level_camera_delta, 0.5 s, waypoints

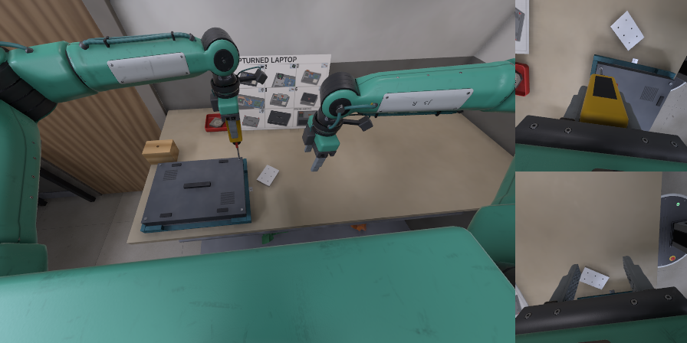R 167 415 335, -1 100 1, 10 1 -100, 66. L -74 365 413, 3 100 0, 14 0 -99, 42. Base. Camera 568, 0 82 57, 100 0 0

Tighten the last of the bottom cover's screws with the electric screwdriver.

R500501501 L498485500500498500490 B500500500
